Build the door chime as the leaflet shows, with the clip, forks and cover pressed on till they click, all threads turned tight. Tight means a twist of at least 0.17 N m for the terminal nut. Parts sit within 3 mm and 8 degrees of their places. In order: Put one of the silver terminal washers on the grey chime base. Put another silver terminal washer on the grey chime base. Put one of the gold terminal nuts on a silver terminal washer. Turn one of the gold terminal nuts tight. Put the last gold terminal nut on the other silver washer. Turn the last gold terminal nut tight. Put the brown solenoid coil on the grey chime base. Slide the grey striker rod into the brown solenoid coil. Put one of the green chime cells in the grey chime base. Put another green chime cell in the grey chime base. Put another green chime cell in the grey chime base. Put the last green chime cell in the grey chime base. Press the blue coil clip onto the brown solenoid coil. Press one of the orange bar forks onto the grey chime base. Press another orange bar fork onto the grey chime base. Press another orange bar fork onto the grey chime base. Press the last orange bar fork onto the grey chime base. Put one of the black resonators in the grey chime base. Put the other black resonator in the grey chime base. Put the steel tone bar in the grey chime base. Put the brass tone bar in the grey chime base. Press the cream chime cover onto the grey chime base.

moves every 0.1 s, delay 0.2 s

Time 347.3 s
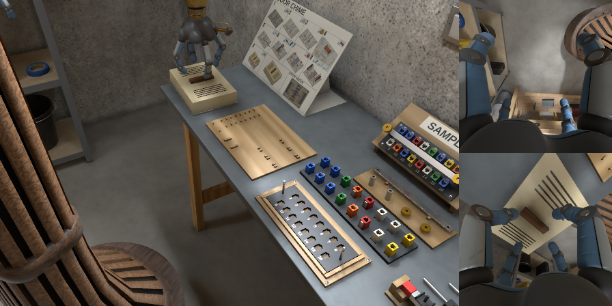C542 R472664556500600501409500458097t500442679i558500679m500559679r442500678e527557475 L289628576500600500598500479195t500610679i610500679m500390679r390500679e392565570

R480463487
R482471489
R487480492
R493490495
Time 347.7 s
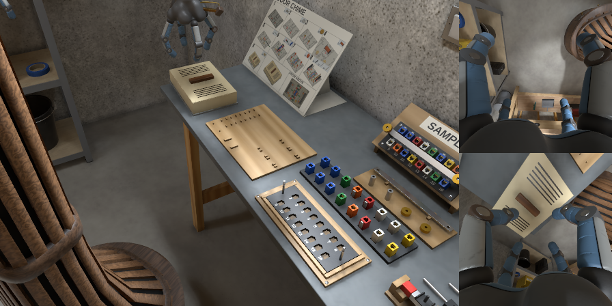C542 R464648552500600501409501458097t500442679i558500679m500559679r442500678e529548475 L289628576500600500598500479195t500610679i610500679m500390679r390500679e392565570

hold
hold
hold
hold
